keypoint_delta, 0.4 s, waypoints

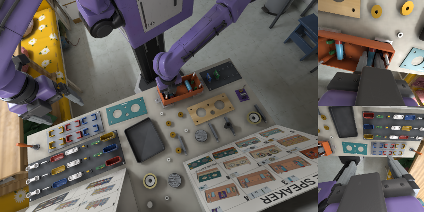R -328 399 155, 0 100 0, -84 0 -54, 94. L -20 642 317, 0 100 0, -94 0 -35, 25. Base. Camera 685, -10 93 36, 99 11 0

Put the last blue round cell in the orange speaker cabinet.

R500500501500500499500500499 L544428518495501498504501501 B500500500
